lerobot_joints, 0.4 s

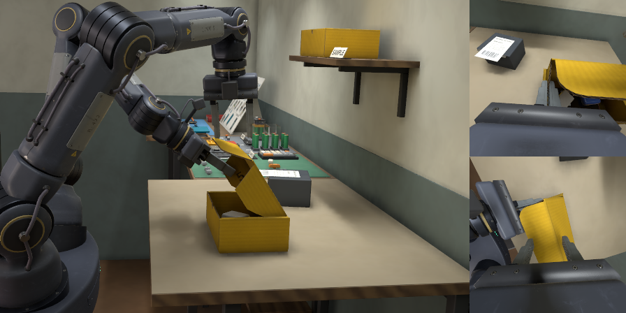R joints -28 35 23 65 -28 90 -30, 462 39 227, 10 8 -99, 97 -21 8, 58. L joints -18 9 11 132 -106 37 111, 466 122 124, 83 0 -56, 1 -100 2, 2. Torso joints 390. Base. Camera 287 -1143 404, 15 97 -19, 99 -14 3
{"right_j1.pos": -27.5, "right_j2.pos": 35.3, "right_j3.pos": 22.9, "right_j4.pos": 65.2, "right_j5.pos": -27.6, "right_j6.pos": 89.9, "right_j7.pos": -29.7, "right_grip.pos": 53, "left_j1.pos": -18.1, "left_j2.pos": 8.8, "left_j3.pos": 11.0, "left_j4.pos": 131.9, "left_j5.pos": -106.0, "left_j6.pos": 37.2, "left_j7.pos": 110.6, "left_grip.pos": 2, "t1.pos": 390.0, "forward.pos": 0.0, "left.pos": 0.0, "turn_left.pos": 0.0}

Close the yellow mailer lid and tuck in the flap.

{"right_j1.pos": -27.2, "right_j2.pos": 42.4, "right_j3.pos": 25.3, "right_j4.pos": 58.9, "right_j5.pos": -30.3, "right_j6.pos": 97.1, "right_j7.pos": -39.5, "right_grip.pos": 53, "left_j1.pos": -17.8, "left_j2.pos": 8.7, "left_j3.pos": 10.8, "left_j4.pos": 131.7, "left_j5.pos": -106.1, "left_j6.pos": 36.7, "left_j7.pos": 110.8, "left_grip.pos": 1, "t1.pos": 389.2, "forward.pos": 0.0, "left.pos": 0.0, "turn_left.pos": 0.0}
